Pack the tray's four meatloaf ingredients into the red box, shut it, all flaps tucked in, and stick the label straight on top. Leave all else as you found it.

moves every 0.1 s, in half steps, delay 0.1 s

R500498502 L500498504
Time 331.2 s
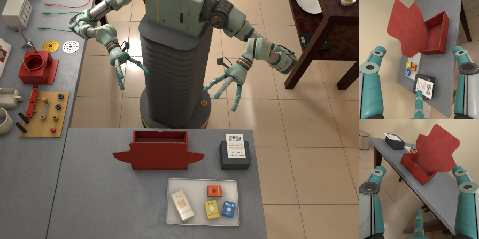C561 R454765449548528417413501450142t500418647i571541647m429541647e381778544 L548744411443550435445536576142t500582647i571459647m429459647e631759471

R500494502 L500492502
R500482502e500484498 L500480502e500482498
R500464504e500466500 L500464502e500464498
R500446504e500450498 L500446504e500448498
R500434504e496442494 L500436504e502436496
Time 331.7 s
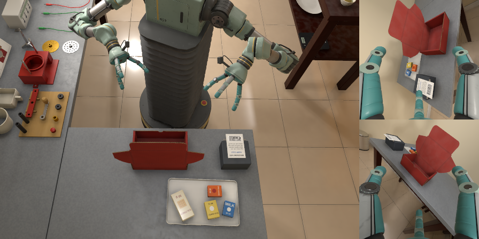C561 R454762449548529417413501450142t500418647i571541647m429541647e381776543 L548741411443550435445535576142t500582647i571459647m429459647e631756471

R500438504e498444494 L500438504e502440496
R500446502e500448498 L500446502e500448498
R498452502e502452502 L500450502e498452500
R498448502e500450500 L500448504e500450500
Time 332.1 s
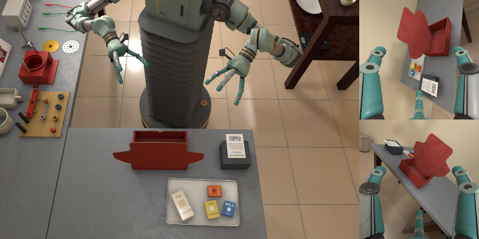C561 R454751449548528417413501450142t500418647i571541647m429541647e380766542 L548731411443550435445535576142t500582647i571459647m429459647e631745471

R500450502e500452500 L500448504e500450500
R500450504e500452500 L500450504e500452500
R500458504e502456504 L500458504e498460502
R500470504e504466508 L500470504e496472504
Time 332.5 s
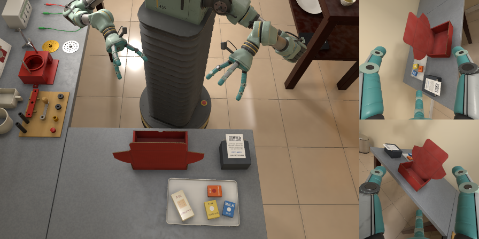C561 R454743449548529417413501450142t500418647i571541647m429541647e380757542 L548722411443550435445535576142t500582647i571459647m429459647e631736471

hold
L500496502
hold
hold
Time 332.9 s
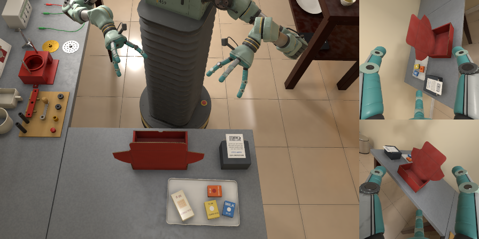C561 R454739450548529417413501450142t500418647i571541647m429541647e381752544 L548718412443550435445535576142t500582647i571459647m429459647e631733472

hold
hold
B500502498
B499507493
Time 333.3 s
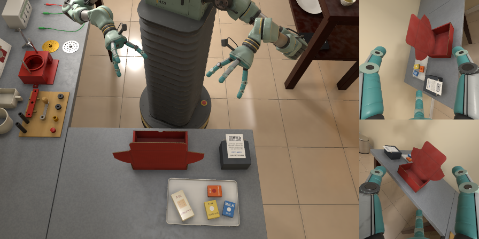C561 R454739449548529417413501450142t500418647i571541647m429541647e381752544 L548719411443550435445535576142t500582647i571459647m429459647e631733471

B498515484
B496524474
B495532465
B494540458
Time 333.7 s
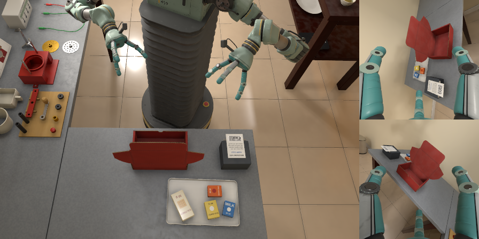C561 R454739451543528414411501455142t500418647i571541647m429541647e390752550 L546718408439550438450536579142t500582647i571459647m429459647e635733461

B494547451
L504498500 B494553444
B494557438
R500498498 B494561435
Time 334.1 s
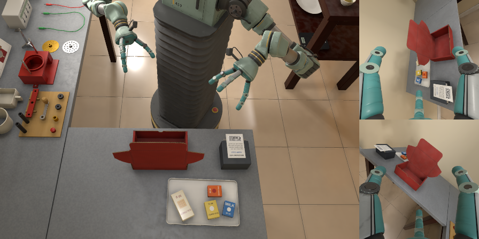C561 R461739454532528410406501467142t500418647i571541647m429541647e407752559 L547718399432550447460536584142t500582647i571459647m429459647e640733442

B493564432
B493566430
B493566429
B493565431
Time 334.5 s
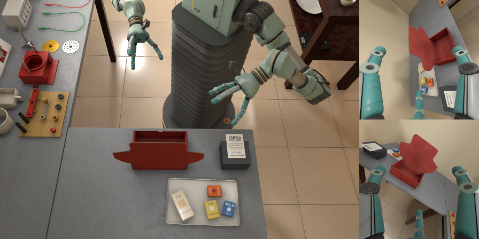C561 R469739456513528405401501486142t500418647i571541647m429541647e437752570 L542718385423550461478536591142t500582647i571459647m429459647e642733409

B493563433
B493560436
B494555441
B494550447
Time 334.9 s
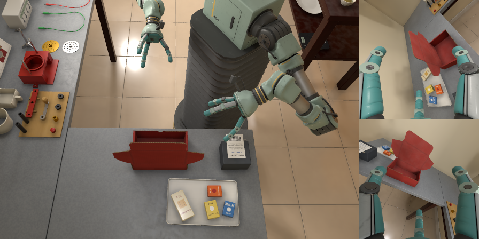C561 R480739456492529404400501508142t500418647i571541647m429541647e476752575 L536718371416550479498535594142t500582647i571459647m429459647e637733370

B495544454
B495537461
B496528469
B497520478
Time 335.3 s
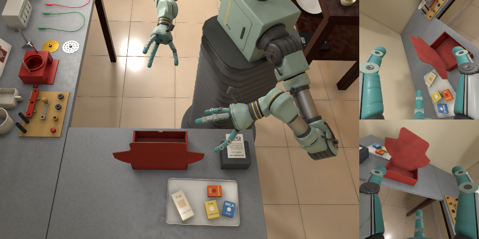C561 R485739455481529406402501520142t500418647i571541647m429541647e493752574 L530718364414550489509535593142t500582647i571459647m429459647e632733354

B498512487
hold
hold
hold
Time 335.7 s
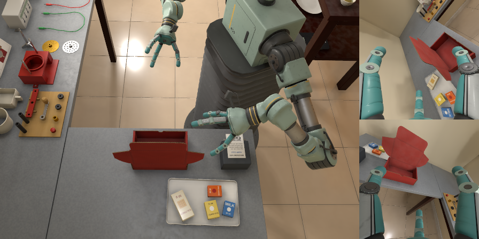C561 R487739455477529407403501525142t500418647i571541647m429541647e500752574 L528718362414550493513535593142t500582647i571459647m429459647e629732347

hold
hold
R496478500508500498500t500502500i498499500m502499500 L516478504502502496500t500497500i498501500m502501500
R484456506516500496500t500511500i491495500m509495500 L528454510506502492500t500489500i490506500m510506500
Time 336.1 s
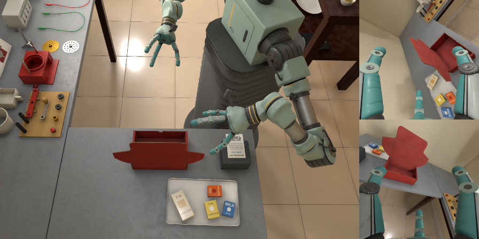C561 R486739455477528407403501524142t500418647i571541647m429541647e500752573 L528718363414550493513536593142t500582647i571459647m429459647e630733348

R468426511528496494500t500512500i490494500m510494500e420400479 L542424521508504486500t500488500i490506500m510506500
R458410517534488495500t500511500i491495500m509495500e418376479 L552406527512504482500t500490500i490506500m510506500
R458406527530476497500t500507499i491495499m509495499e440378495 L563396535514506480500t500493500i491505500m509505500
R461414537520466500500t500506500i491495500m509495500e470398515 L571396541520508478500t500494500i490506500m510505500
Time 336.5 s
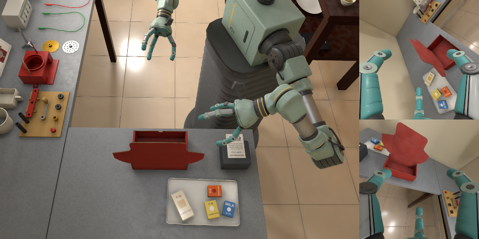C561 R482729456480542412402500522124t500430647i561535647m439535647e488737570 L534708365418557497517530594124t500570647i561465647m439465647e630720344

R469436547506460506500t500505500i491495500m509495500e499446532 L579404549524510476500t500495500i490505500m510505500
R473460552496460512500t500506500i490494500m510494500e515488534 L581410555526512474500t500494500i491505500m509506500
R471494560488462518500t500507500i496498500m504498500 L579420557528514474500t500493500i491505500m509505500
R467518565486464524500t500508500i496498500m504498500 L575430555532516475500t500492500i496502500m504502500
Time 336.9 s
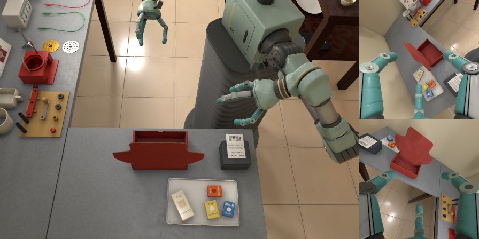C561 R475717464498549413400496500103t500437647i550529647m450529647e486724575 L548690373427567510526513596102t500563647i550471647m450471647e633701343

R467544575485466530500t500508500i498499500m502499500 L569438549534518477500t500492500i496502500m504502500
R469560581489470534500t500502500i490494499m510494499 L563442545536520479500t500492500
R472572592493472536500t500498500i498499500m502499500 L555446537536520481500t500498500i491506499m509506499
R478576598497472538500t500502500e557534545 L549450531536520483500t500502500i499501500m501501500
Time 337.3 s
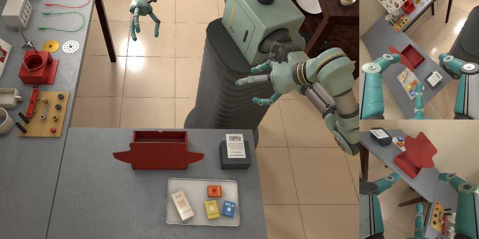C561 R469723476510542410404479480090t500446647i545526647m455526647e494731584 L561679383440573532536489593088t500553647i544474647m456474647e636690345

R484574606499470536500t500503500 L542456521538520487500t500498500i497502500m503502500
R490566610503468532500 L534458515540520489500i503498500m497498500
R492546598504470524500 L526462504540518491500
R495528580504476518500 L520464498540518491500
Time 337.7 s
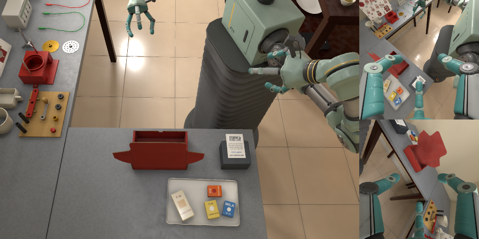C561 R466737495517544412417458464088t500447647i545526647m455526647e504735592 L569670389452567556545464582081t500551647i541476647m459476647e636688345

R499512548502484510500 L514468488542516493500
R502502522 L506472480544514495500
R504498504502498502500 L500476474544510497500
L497480470544508497500
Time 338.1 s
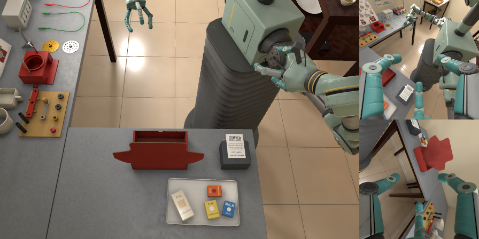C561 R465741506523546414425452454088t500447647i545526647m455526647e507733595 L572664388462551577550442564083t500550647i543475646m457475646e635691344

R502498500 L491486464544506497500
L483492458544504499500
L475498454544500499500
L473504452544498499500
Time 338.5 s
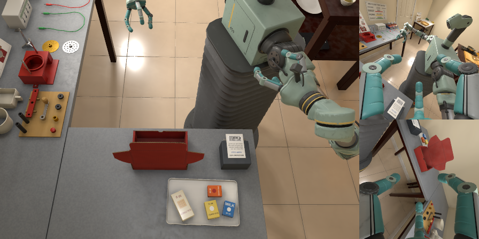C561 R465741506523547415425452454088t500447647i545526647m455526647e507733595 L570660381466528590551426543083t500550647i543475646m457475646e633697343

L467510447544494497500
L465516445544492497500
L461522445544490495500
L457528445544488495500e496544502
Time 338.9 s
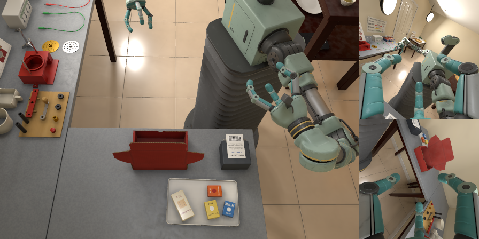C561 R465741506523547415425452454088t500447647i545526647m455526647e507733595 L564661372464503593549416522083t500550647i543475646m457475646e632706342

L455534447542486493500e500540504
L453538447540484491500
L451540449540482491500
L449544449540482489500
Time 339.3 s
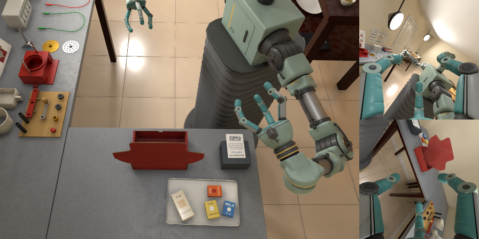C561 R465741506523547415425452454088t500447647i545526647m455526647e507733595 L555667361456480587545411502083t500550647i543475646m457475646e632714343

L449546451540482487500
L449548453538482487500
L447550455538480485500
L447550457536480485500e500530508
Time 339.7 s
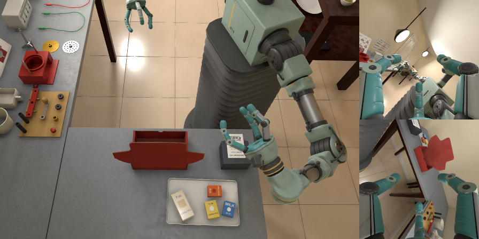C561 R465741506523547415425452454088t500447647i545526647m455526647e507733595 L545675351445463574539409483083t500550647i543475646m457475646e631723345

L447552459536482483500
L449550461536482483500
L449552463538482481500
L449550465538482481500
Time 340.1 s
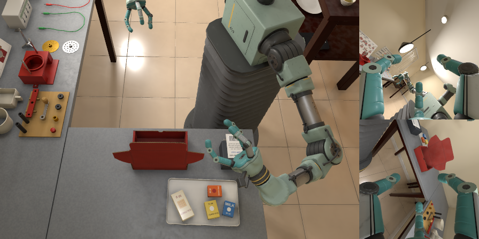C561 R465741506523547415425452454088t500447647i545526647m455526647e507733595 L534685342433453557532412466083t500550647i543475646m457475646e631729346

L449550467536482481500
L451548469534484481500
L466532481524488486500
L486514492
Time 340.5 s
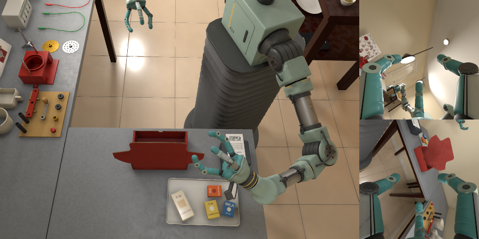C561 R465741506523547415425452454088t500447647i545526647m455526647e507733595 L524694335422451538527418449083t500550647i543475646m457475646e630734348

L500500500504498498500
hold
hold
hold
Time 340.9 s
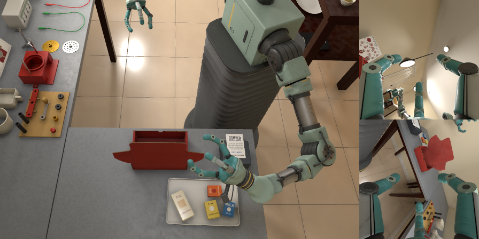C561 R465741506523547415425452454088t500447647i545526647m455526647e507733595 L522697333419451533525421445083t500550647i543475646m457475646e630735349

hold
hold
R504496504 L504494504
hold
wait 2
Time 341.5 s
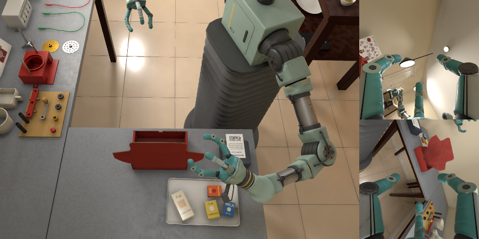C561 R465741506523547415425452454088t500447647i545526647m455526647e507733596 L522696334419451533525421445083t500550647i543475646m457475646e630735349

hold
L484514492512494492500
L466532481526490486500
L454546475536486481500
L454550475538486479500e490512502
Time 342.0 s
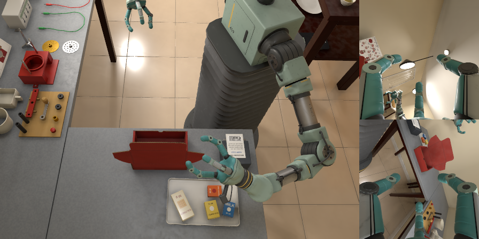C561 R465741506523547415425452454088t500447647i545526647m455526647e507733596 L519699332416452527524423440083t500550647i543475646m457475646e630736349

L454548475536484479500
L456548479536486479500
L458546479536486479500
L460546481536486477500
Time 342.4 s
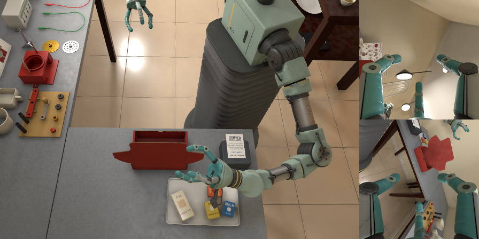C561 R465741506523547415425452454088t500447647i545526647m455526647e507733596 L509710326408460507521439424083t500550647i543475646m457475646e627739350

L462548483536486477500
L464548485536486477500
L466546487536484477500
L468546489536484477500
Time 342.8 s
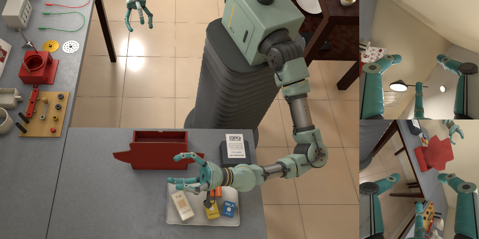C561 R465741506523547415425452454088t500447647i545526647m455526647e507733596 L502718322404472493520453414083t500550647i543475646m457475646e625741350

L472548490536484475500
L474548492534484475500
L478546492532484475500
L482548496532484475500
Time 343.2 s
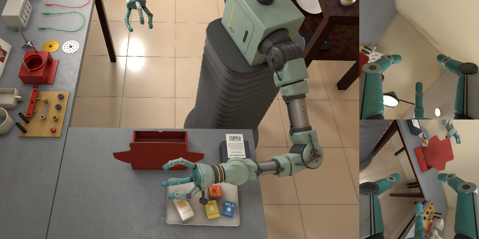C561 R465741506523547415425452454088t500447647i545526647m455526647e507733596 L496728319403490479523470407083t500550647i543475646m457475646e622742349

L484548496532484473500
L488548496530482473500
L492548496529482470500e466500495
L498548496529480468500
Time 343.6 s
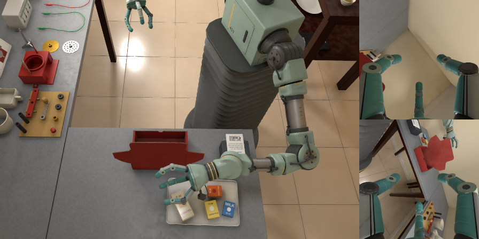C561 R465741506523547415425452454088t500447647i545526647m455526647e507733596 L493739318406514468531487406083t500550647i543475646m457475646e616741348

L502548496527480468500
L506548496525480466500
L510548496523480466500
L514544496519480464500
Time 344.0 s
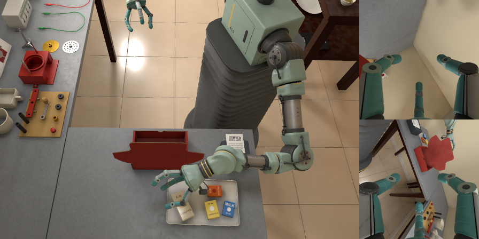C561 R465741506523547415425452454088t500447647i545526647m455526647e507732596 L493749317416538461540496409083t500550647i543475646m457475646e610740347

L518544496517480462500
L522542494517480462500
L524540492515482460500
L528538492511482460500
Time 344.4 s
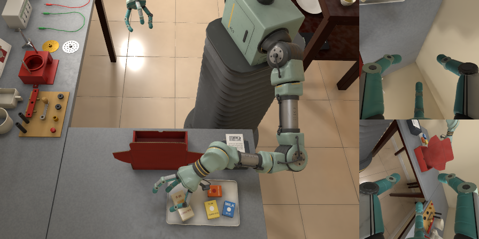C561 R465741506523547415425452454088t500447647i545526647m455526647e507732596 L496758316433560457551495414083t500550647i543475646m457475646e604738346

L530536493509484458500
L530536493509486458500
L530534493507488456500
L530532493507490456500
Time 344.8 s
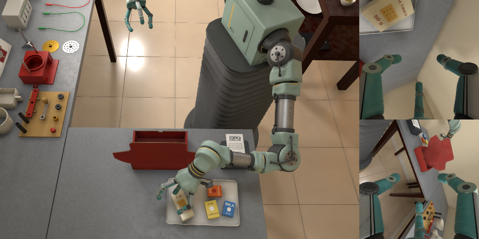C561 R465741506523547415425452454088t500447647i545526647m455526647e507732596 L501765314452576456556488418083t500550647i543475646m457475646e598737345

L528530494505492456500
L528530492505494456500
L526530496505496454500
L526528500505498454500
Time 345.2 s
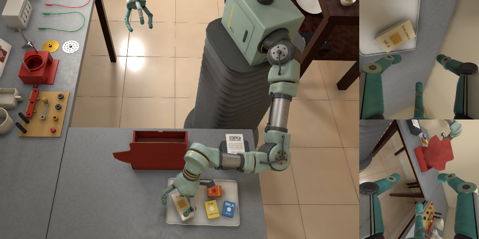C561 R465741506523547415425452454088t500447647i545526647m455526647e507732596 L507772313477587457555475420083t500550647i543475646m457475646e589736346

L524528504505502454500
L522528506505504456500
L520532506503504460500
L516536504503502466500
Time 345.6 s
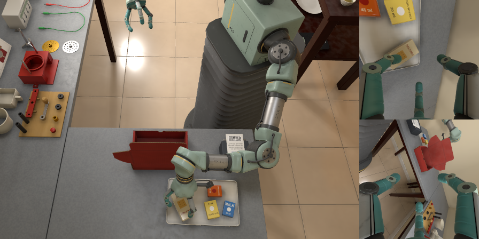C561 R465741506523547415425452454088t500447647i545526647m455526647e507732596 L512778314506592461544462419083t500550647i543475646m457475646e577735348

L512538504502502478500
L508534502
L506520502500500496500
L504508500
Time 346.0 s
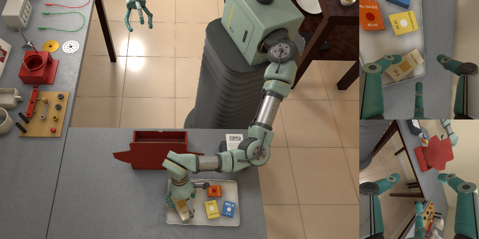C561 R465741506523547415425452454088t500447647i545526647m455526647e507732596 L514785314518591462538458418083t500550647i543475646m457475646e573736350

hold
hold
hold
L502508502
L502522502
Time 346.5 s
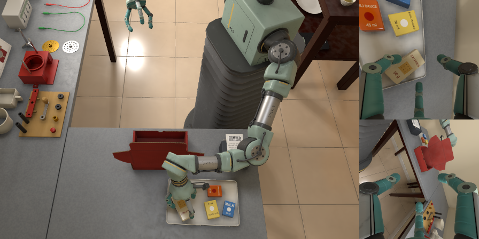C561 R465741506523547415425452454088t500447647i545526647m455526647e507732596 L514786314518590461538457418083t500550647i543475646m457475646e573737351

L502544504
L502556504
L504558504
L504550502
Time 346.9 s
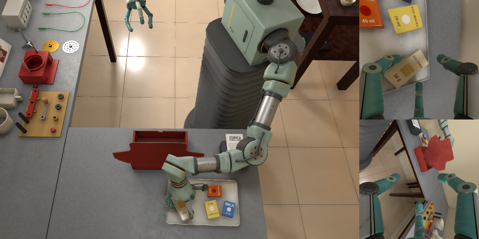C561 R465741506523547415425452454088t500447647i545526647m455526647e507732596 L514793314518590462538457418083t500550647i543475646m457475646e572740352

L502534500
L502520500
L502508500
hold
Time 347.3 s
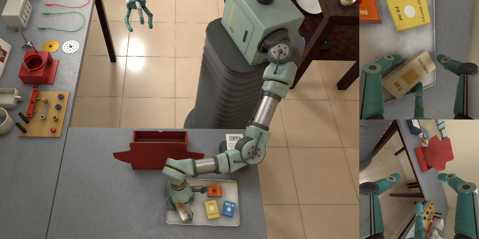C561 R465741506523547415425452454088t500447647i545526647m455526647e507732596 L514801314518590461538457418083t500550647i543475646m457475646e572743354

hold
Lt500496500i496502500m504502500
Lt500488500i490506500m510506500
Lt500488500i490506500m510506500
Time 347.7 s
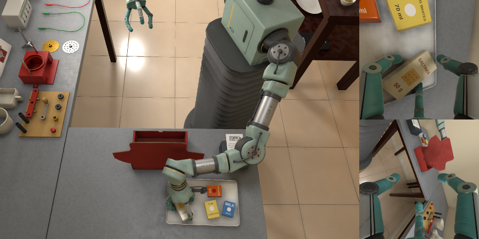C561 R465741506523547415425452454088t500447647i545526647m455526647e507732596 L514801314518590461538457418076t500546647i540477647m460477647e572743354

Li493504500m507504500
Lt500496499i494503499m506503499
Lt500494498i491505498m509505498
Lt500493498i488507497m512507497
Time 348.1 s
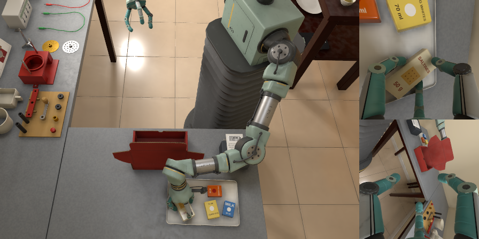C561 R465741506523547415425452454088t500447647i545526647m455526647e507732596 L514801314518590461538457418061t500537647i534481647m466481647e572743354

Li489506497
hold
hold
hold
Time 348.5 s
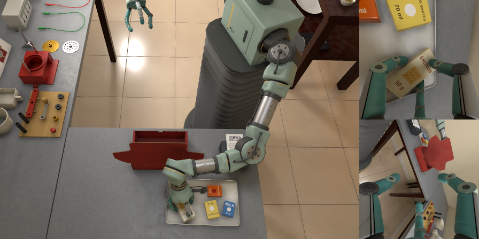C561 R465741506523547415425452454088t500447647i545526647m455526647e507732596 L514801314518590461538457418053t500531645i533485646m467485646e572743354

hold
L504486502
L506474502500502502500m510502498
L518456504502502504500
L536446509506504504500
L566444519510508506500
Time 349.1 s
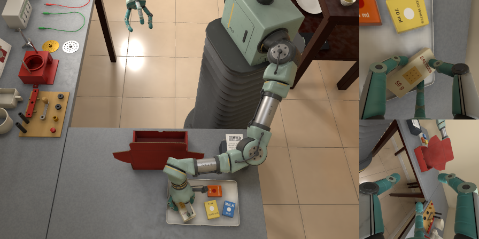C561 R465741506523547415425452454088t500447647i545526647m455526647e507732596 L515796315517591462538458417053t500531645i533485646m467485646e577741351

L592448530514512510500
L607456544514514512500
L611460556512514512500
L607464570510516510500e628448476
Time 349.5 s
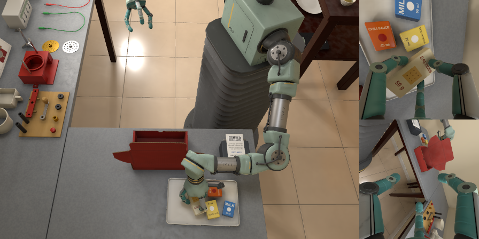C561 R465741506523547415425452454088t500447647i545526647m455526647e507732596 L531788321508594467534466412053t500531645i533485646m467485646e600734344

L601464578510514510500e618440484
L588468590508514508500
L576468597508514506500
L554470609506514504500i490501498
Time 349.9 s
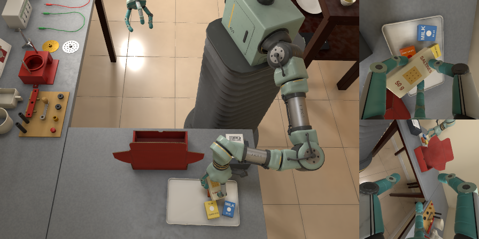C561 R465741506523547415425452454088t500447647i545526647m455526647e507733596 L548782335499596471528472408053t500531645i533485646m467485646e620722342

L532472615506514502500
L500476618506512500500
L472480616506512500500
L444484609504510500500
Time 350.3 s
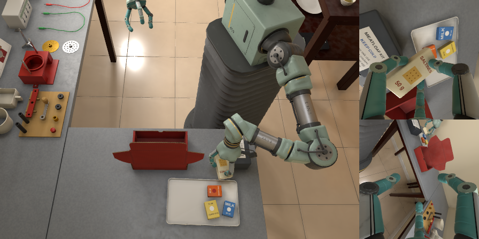C561 R465741506523547415425452454088t500447647i545526647m455526647e507733596 L552777356495596474520475405053t500531645i533485646m467485646e616723341

L426486599500510500500
L410488586498510498500
L399490572496510498500
L389492552494508498500e352490525
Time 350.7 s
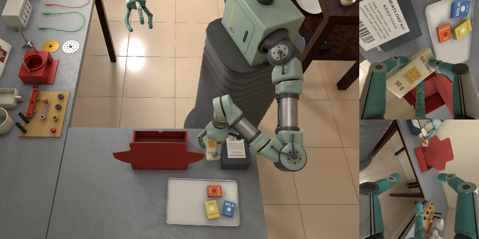C561 R465741506523547415425452454088t500447647i545526647m455526647e507733596 L540775372494597475514476404053t500531645i533485646m467485646e597730342

L383492536492508500500e367482530
L378496518492508498500e379480536
L376500506490508496500e387488544
L376506494488508494500e397500550
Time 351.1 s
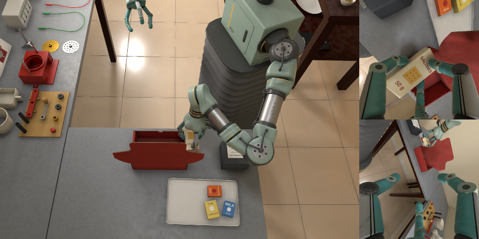C561 R465741506523547415425452454088t500447647i545526647m455526647e507732596 L518774379494595471509471405053t500531645i533485646m467485646e571727347

L378512488488506494500e405504554
L380524482486506494500e413518563
L386534478486506496500e421534571
L406548480488506496500e441554571
